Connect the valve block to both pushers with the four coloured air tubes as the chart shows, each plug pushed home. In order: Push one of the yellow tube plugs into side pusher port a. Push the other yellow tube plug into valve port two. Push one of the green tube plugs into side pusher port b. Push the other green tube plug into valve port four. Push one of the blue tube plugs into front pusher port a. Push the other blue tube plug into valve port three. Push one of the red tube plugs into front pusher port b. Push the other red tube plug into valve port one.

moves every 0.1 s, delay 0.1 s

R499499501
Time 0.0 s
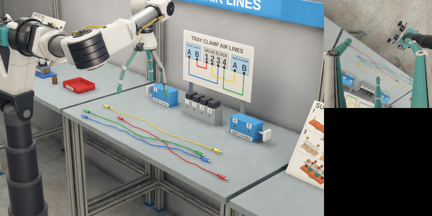C522 R486647677500600500424500565175t500404700i583548700m417548700e447589599

B505500500
B518500500
R500499502 B534500500
B545500499
B548500499
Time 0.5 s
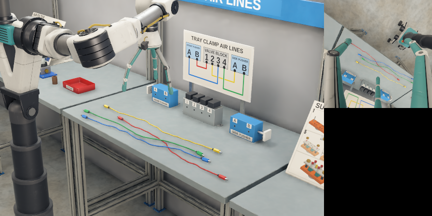C522 R493647686500600500424500566175t500404700i583548700m417548700e455589608

B542500500
B529500500
hold
hold
hold
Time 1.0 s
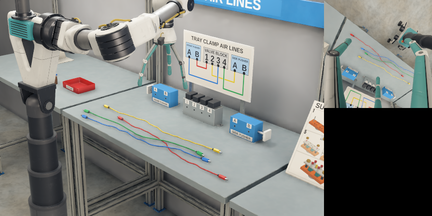C522 R502647696500600500425500566175t500404700i583548700m417548700e463589617

hold
hold
hold
hold
hold
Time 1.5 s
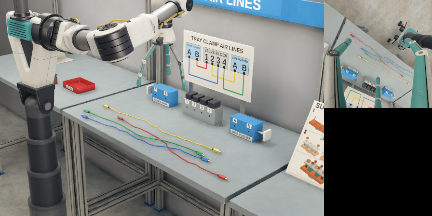C522 R502647695500600500425500566175t500404700i583548700m417548700e463589617

hold
Rt500504500i496498500m504498500
Rt500505500i494497501m506497501
Rt500523506i480488506m520488506
Rt500523505i480488505m520488505
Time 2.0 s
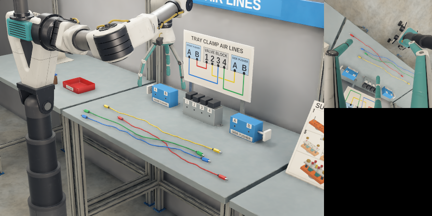C522 R502647695500600500425500566159t500414702i574543702m426543702e463589617

Rt500523504i480488504m520488504
Rt500523502i480488502m520488502
Rt500523501i480488501m520488501
Rt500523500i480489500m520489500
Rt500523499i480489499m520489499
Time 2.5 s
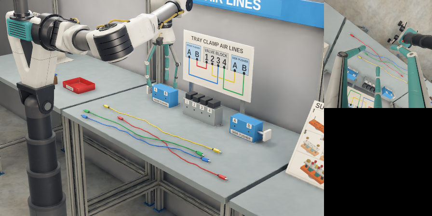C522 R502647695500600500425500566077t500456706i539522706m461522706e463589617

Rt500523497i483491498m517491498
Rt500523496i488493497m512493497
Rt500522495i492495497m508495497
Rt500522493i494496496m506496496
Rt500521492i494497496m506497496
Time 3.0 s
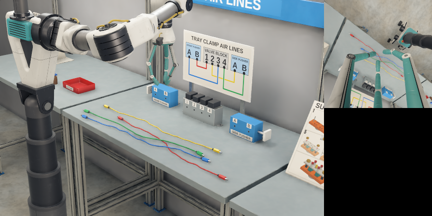C522 R502647695500600500425500566020t500495699i519511702m481511702e463589617

Rt500520491
Rt500520490
R498498501t500519489
Rt500518488
R497498502t500517487
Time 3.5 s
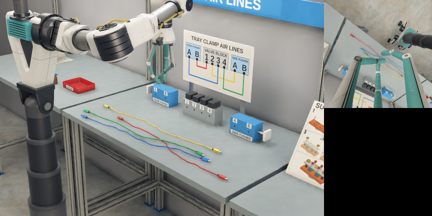C522 R502647695500600500425500566029t500528682i515509699m485509699e463589617

R498498501t500516486
Rt500515485
Rt500512486
Rt500508488
Rt500504492
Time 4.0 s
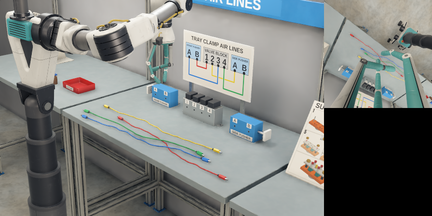C522 R501647695500600500425500566045t500552658i515509699m485509699e463589617

R502501504
R509506509
R518513515499500499500
R528520521498500498500
R535526527497501496500
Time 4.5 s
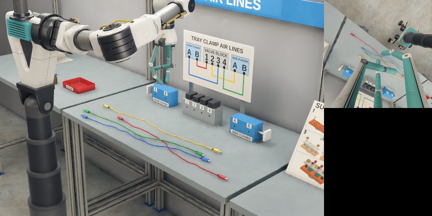C522 R506650699500600499425501566046t500553654i515509699m485509699e468590620

R540533531496501495500
R542538533495501493500
R542543533494501493500
R541545533494501492500
R540548532494501492500
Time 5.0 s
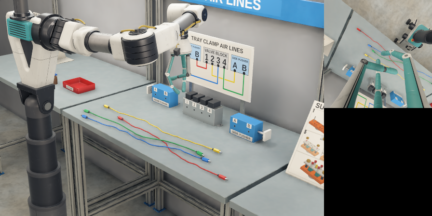C522 R523665710507599492426511566046t500553654i515509699m485509699e485598633

R538550531493501491500
R536552530493501491500
R534554529493501491500
R533555527493501491500
R531557525493501491500
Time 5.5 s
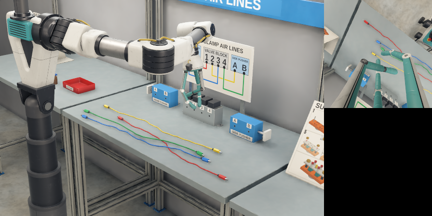C522 R539686721517597483429524566046t500553654i515509699m485509699e497612650

R529559524494501491500e517529540
R526561523494501492500
R524562520494501492500
R520561518495501493500
R516559514495500493500
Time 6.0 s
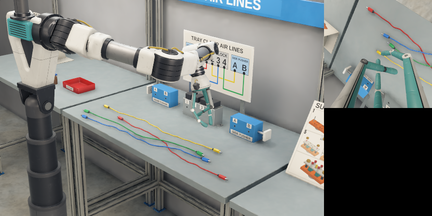C522 R551709729526593474433537564046t500553654i515509699m485509699e503624665

R510553510496500495500
R506544506
R503532503499500497500
R501520502
R499510501
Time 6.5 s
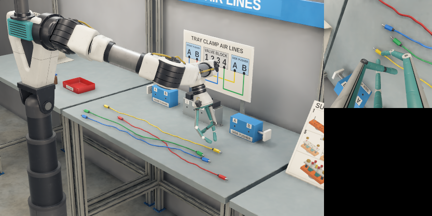C522 R555726732530591470435542563046t500553654i515509699m485509699e504632673

R498505500
hold
hold
hold
hold
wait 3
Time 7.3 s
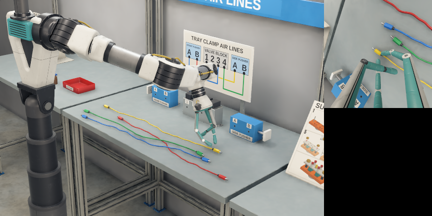C522 R554728732531591471435543563046t500553654i515509699m485509699e504632673

R498498499
hold
hold
R499498500
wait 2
R499504499
R499510499
R499514498
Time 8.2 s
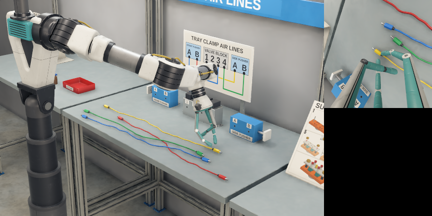C522 R555729731531591471435542563046t500553654i515509699m485509699e504633673

R499515499
R499513500
R499511499500500500500
R499507499
hold
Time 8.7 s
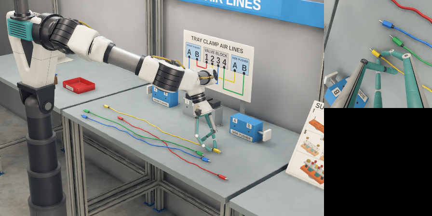C522 R555734731530591470435542563045t500553654i515509699m485509699e503635674

Ri501500501m499500501
Ri501501502m499501502
Ri501502502m498502502
Ri502503503m497503503
Ri489496500m511495500
Ri481491493m519491493
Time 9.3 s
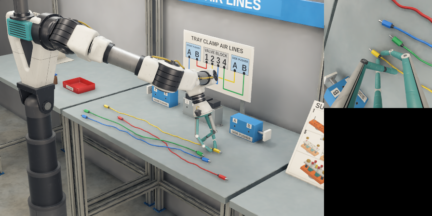C522 R555734731530591471435542563042t500553654i513507701m487507701e503635675

Ri484492493m516492493
Ri489498495m511498494
Ri490502497m511501496
hold
Ri490500497m511499497
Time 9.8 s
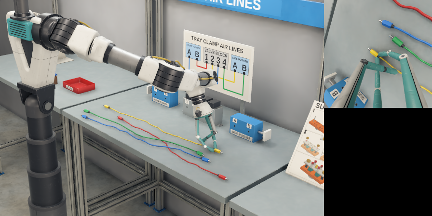C522 R555735731530591471435542563034t500553654i509503698m492503698e503635675

hold
hold
hold
R498492501500497500500
R498486502500494500500
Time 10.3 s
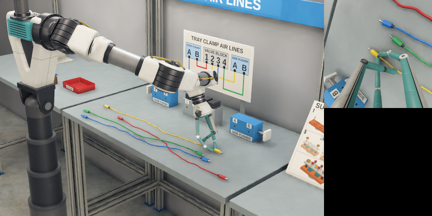C522 R555735731531591471435542563035t500553654i509503698m492503698e503635674

R499481504500488500500
R501479506500483500500
R502480510500478500500
R503481512500476500500
R503484513500474500500
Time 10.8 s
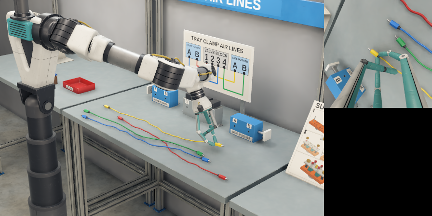C522 R556728734536591478422542547035t500553654i509503698m492503698e503631670

R504486515500474500500
R505488515500474500500
R505490515500474500500
R505491515500474500500
R506492515501473500500
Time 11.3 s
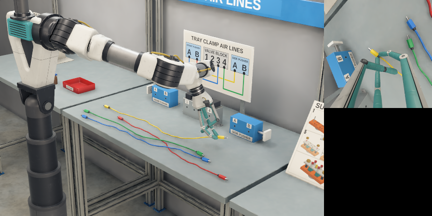C522 R559724741541591492411542517035t500553654i509504698m492503698e503628667

R506494515501473500500
R506495515501473500500
R507496515500474499500
R508496515500474499500
R508498516501474499500
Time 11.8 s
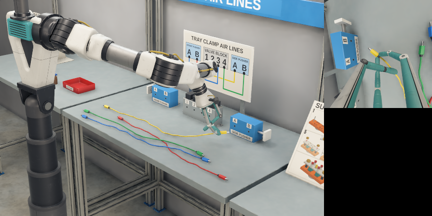C522 R562722748541591507411542485035t500553654i509504698m492503698e502626664

R509499516501474500500
R510500516501474500500
R511501516500474500500e502500505
R511502517500473500500
R512503517500474499500
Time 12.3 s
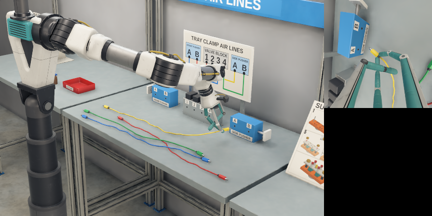C522 R566723755536591521421542455035t500553654i508504698m492503698e502626665

R512504516501478499500
R512505514501483499500
R509504511501489500500
R506503507
R502501504
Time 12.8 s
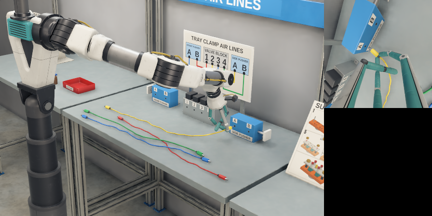C522 R571725761531591529433542439035t500553654i508504698m492502698e503629668

R500500502
hold
hold
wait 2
R501497502497493502500
R503496503495487505500
